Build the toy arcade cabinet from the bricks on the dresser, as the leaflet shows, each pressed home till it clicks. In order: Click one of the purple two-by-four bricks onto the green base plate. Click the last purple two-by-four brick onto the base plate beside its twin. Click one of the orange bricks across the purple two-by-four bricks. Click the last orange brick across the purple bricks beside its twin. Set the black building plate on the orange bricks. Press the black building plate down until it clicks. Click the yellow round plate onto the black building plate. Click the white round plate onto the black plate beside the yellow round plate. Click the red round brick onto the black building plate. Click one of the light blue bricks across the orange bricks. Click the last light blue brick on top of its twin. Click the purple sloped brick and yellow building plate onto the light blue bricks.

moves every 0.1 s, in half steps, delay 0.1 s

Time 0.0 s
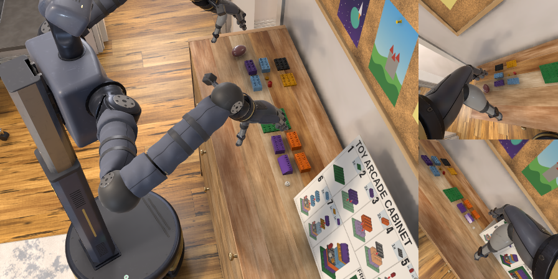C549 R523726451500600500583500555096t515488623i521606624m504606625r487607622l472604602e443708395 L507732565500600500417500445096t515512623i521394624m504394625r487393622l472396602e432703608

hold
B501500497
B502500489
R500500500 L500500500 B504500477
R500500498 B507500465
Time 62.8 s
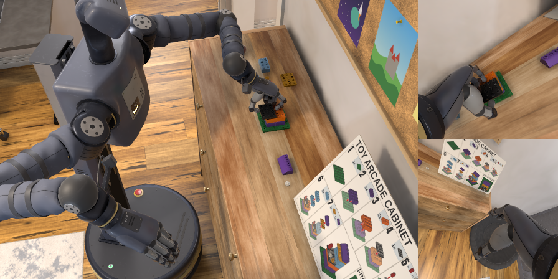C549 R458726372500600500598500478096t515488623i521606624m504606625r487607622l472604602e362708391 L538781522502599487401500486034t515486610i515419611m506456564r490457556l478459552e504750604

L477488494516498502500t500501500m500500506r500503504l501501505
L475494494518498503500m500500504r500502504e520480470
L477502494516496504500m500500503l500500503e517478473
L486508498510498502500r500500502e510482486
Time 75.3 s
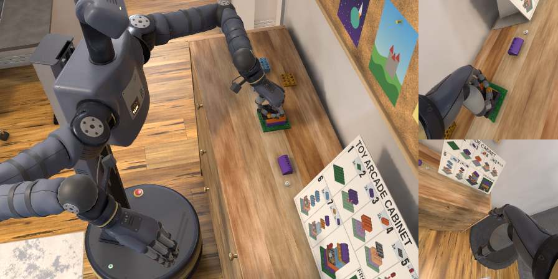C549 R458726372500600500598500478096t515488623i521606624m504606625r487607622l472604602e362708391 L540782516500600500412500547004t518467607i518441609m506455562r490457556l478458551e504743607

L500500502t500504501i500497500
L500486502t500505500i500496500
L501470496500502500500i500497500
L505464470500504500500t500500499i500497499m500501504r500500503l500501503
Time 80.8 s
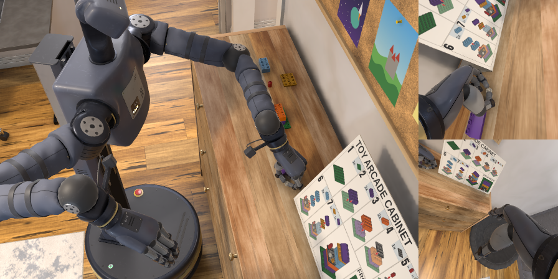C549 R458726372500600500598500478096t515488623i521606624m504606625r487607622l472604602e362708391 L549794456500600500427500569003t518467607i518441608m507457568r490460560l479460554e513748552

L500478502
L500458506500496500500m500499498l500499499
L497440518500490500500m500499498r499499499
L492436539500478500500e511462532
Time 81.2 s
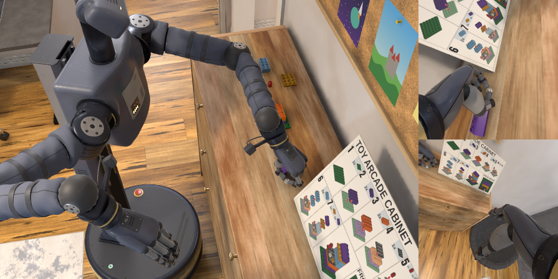C549 R458726372500600500598500478096t515488623i521606624m504606625r487607622l472604602e362708391 L549790457500600500427500568003t518467607i518441608m507456564r490459557l479460552e514746553

L486446564500464500500e510468548
L483462582500452500500m500499499r500499499l500499499
L482472588500448500500
L481478590502448500500
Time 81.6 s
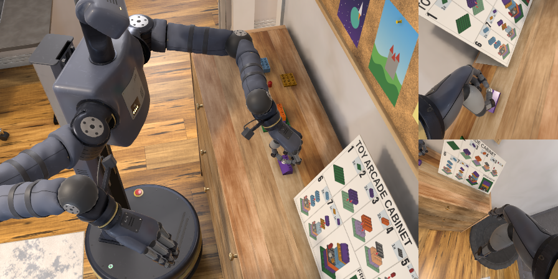C549 R458726372500600500598500478096t515488623i521606624m504606625r487607622l472604602e363708391 L546779469500600499412501548004t518467607i518441608m507455563r490458557l478459552e515741562

L481484590502448500500
L481488590501446502500
L483492591501446502500e498494541
L483494591502446500500e498482541
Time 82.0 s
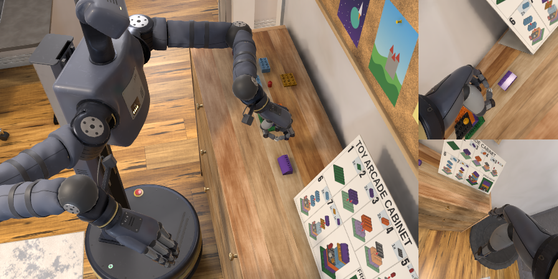C549 R458726372500600500598500478096t515488623i521606624m504606625r487607622l472604602e363708391 L542775488501600499401501511004t518467607i518441608m507455562r490458556l478458551e515740572

L481498590502446500500e498458541
L482502588501448502500e497446545
L483504582501452502500e493452542
L486508571501458502500e493460529
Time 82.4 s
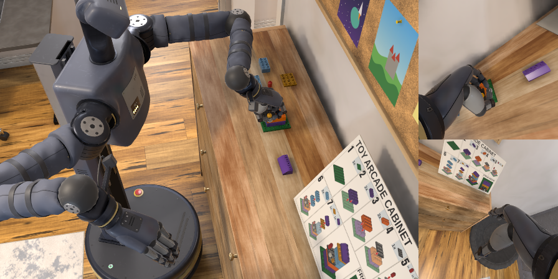C549 R458726372500600500598500478096t515488623i521606624m504606625r487607622l472604602e363708391 L538774507501600499404501473004t518467607i518441608m507455562r490458556l478458551e515733581

L489512553501468502500e494466525
L493514537502478500500e495474513
L496514522502488500500e497484505
L498512510501494502500e499492504
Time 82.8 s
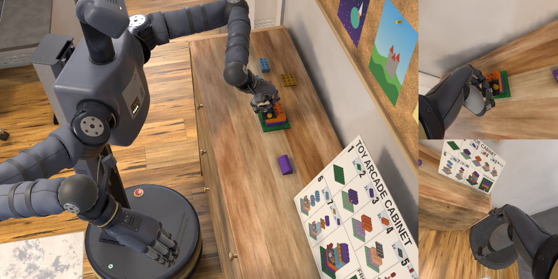C549 R458726372500600500598500478096t515488623i521606624m504606625r487607622l472604602e363708391 L535776519501600499413500451004t518467607i518441608m507455562r490458556l478458551e513726587

L499510504e500490502
Le500492500
L500502500
hold
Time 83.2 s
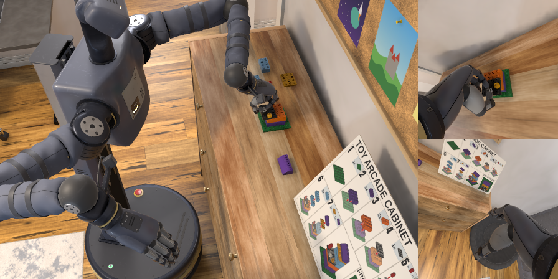C549 R458726372500600500598500478096t515488623i521606624m504606625r487607622l472604602e362708391 L535778520500600500414500448004t518467607i518441608m507455562r490458556l478458551e513724587

hold
hold
L500504500e500494502
L500508500500500502500e499486498
L500506500e499484498
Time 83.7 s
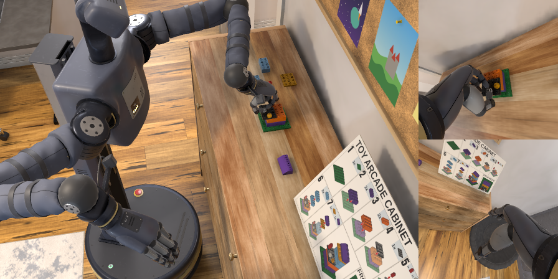C549 R458726372500600500598500478096t515488623i521606624m504606625r487607622l472604602e362708391 L535779520500600500414500448004t518467607i518441608m507455562r490458556l478458551e513723587

L500502500e499484498
hold
hold
hold
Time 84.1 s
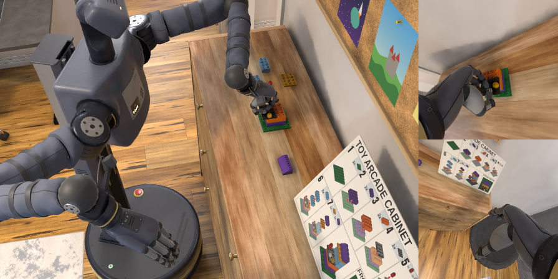C549 R458726372500600500598500478096t515488623i521606624m504606625r487607622l472604602e363708391 L535780520499600500414499448004t518467607i518441608m507455562r490458556l478458551e513720587

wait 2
L500502502498500501500
L500504502497498503500e498490500
L500504502e498484500
L500502500e499484498
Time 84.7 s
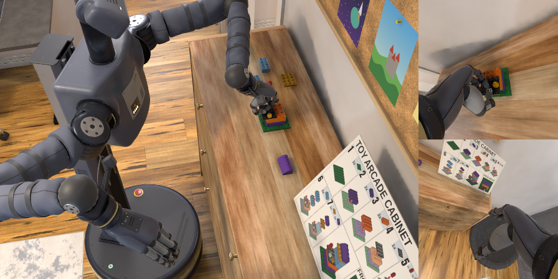C549 R458726372500600500598500478096t515488623i521606624m504606625r487607622l472604602e362708391 L535780520498600498415497448004t518467607i518441608m507455562r490458556l478458551e512719587

L498502500e499490498
L500502500t500492495i502507497r500499499
L500502500
L500502500
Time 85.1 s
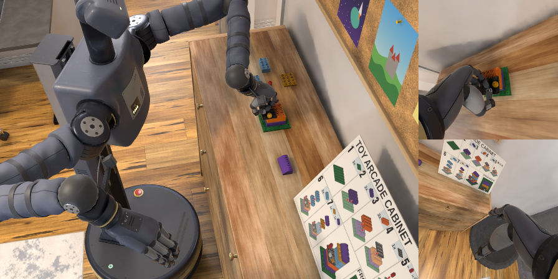C549 R458726372500600500598500478096t515488623i521606624m504606625r487607622l472604602e362708391 L535781520497600498415497448004t518467607i518441608m507455562r490458556l478458551e512717587

hold
hold
hold
L500498500i500509495
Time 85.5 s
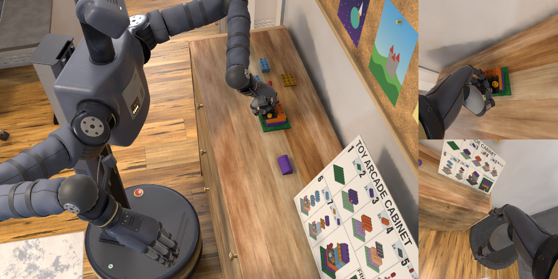C549 R458726372500600500598500478096t515488623i521606624m504606625r487607622l472604602e363708391 L535781520497600498415497447004t518466606i520441609m507455562r490457556l478458551e512718587

L500496500
L500496500505500497500
L498498500509502496500
hold
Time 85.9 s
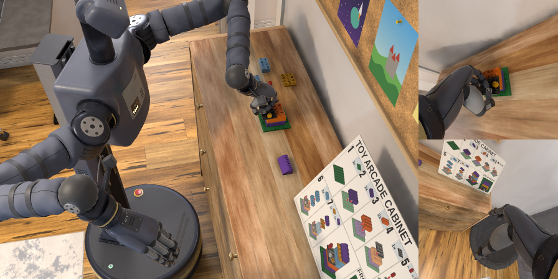C549 R458726372500600500598500478096t515488623i521606624m504606625r487607622l472604602e363708391 L535780520498600500415498447004t518466606i518441609m507455562r490457556l478458551e512717586

L500502500502500499500
hold
hold
L500502500
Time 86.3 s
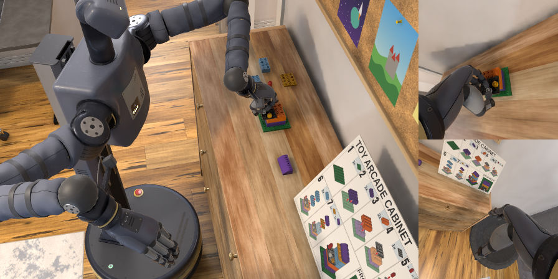C549 R458726372500600500598500478096t515488623i521606624m504606625r487607622l472604602e363708391 L535781520499600503415501448004t518466606i518441609m507455562r490457556l478458551e513717585

L498502500
L498502500
hold
hold
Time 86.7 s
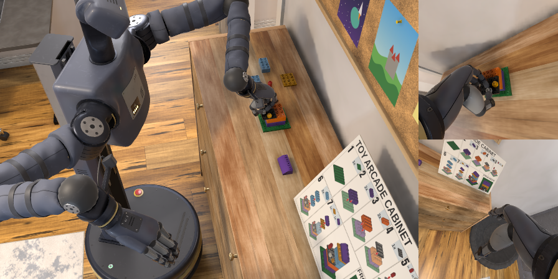C549 R458726372500600500598500478096t515488623i521606624m504606625r487607622l472604602e363708391 L535781520500600503415501448004t518466606i518441609m507455562r490457556l478458551e513717585

L500504500t500494497
L500508500
L500510500
hold
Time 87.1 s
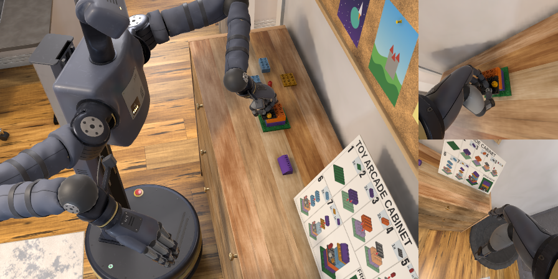C549 R458726372500600500598500478096t515488623i521606624m504606625r487607622l472604602e363708391 L535781520500600503415501448004t518466606i518441609m507455562r490457556l478458551e513718584

L500508500
hold
L500508500
hold
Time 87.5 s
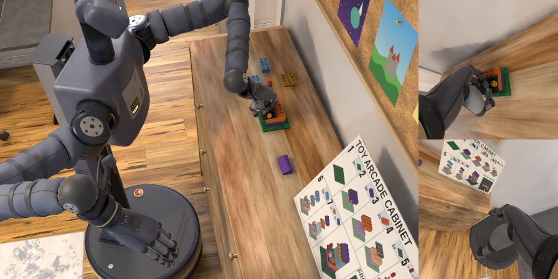C549 R458726372500600500598500478096t515488623i521606624m504606625r487607622l472604602e363708391 L535782520500600503415501448004t518467606i518441608m507455562r490457556l478458551e513718584

hold
L500506500t500497499i501505498
L500502500t500500501i500501500
Lt500502500i500499500
L500500500t500503500i500497500
L500486500t500504500i499495500
L501472504500502500500t500502500e493466504
